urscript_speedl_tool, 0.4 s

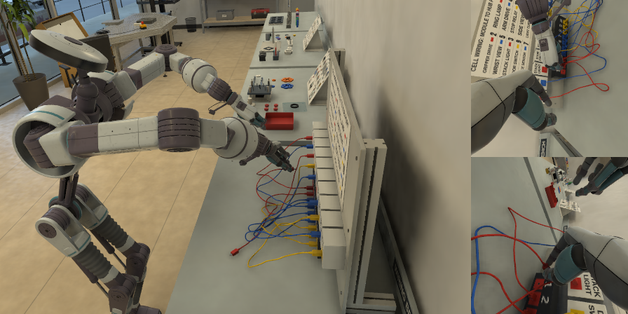R 171 852 1358, 64 77 -4, 14 -6 99, 1, tips 21 42 153, 24 71 155, 9 56 79. L 64 751 1558, 54 77 35, -60 5 80, 9, tips 21 -37 153, 23 -79 155, 9 -54 93. Base. Camera 1830, -3 50 86, 100 6 0

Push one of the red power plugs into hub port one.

speedl(in_tool([-0.006, -0.009, 0.161, 0.00, 0.00, 0.00]), a=5) # right
rq_move(255) # right
set_thumb([0.000, 0.000, 0.000]) # right
set_index([0.000, 0.000, 0.000]) # right
set_middle([0.000, 0.000, 0.000]) # right
speedl(in_tool([0.000, 0.000, 0.000, 0.00, 0.00, 0.00]), a=5) # left
rq_move(234) # left
set_thumb([0.000, 0.000, 0.000]) # left
set_index([0.000, 0.000, 0.000]) # left
set_middle([0.000, 0.000, 0.000]) # left
set_base([0.000, 0.000, 0.000])
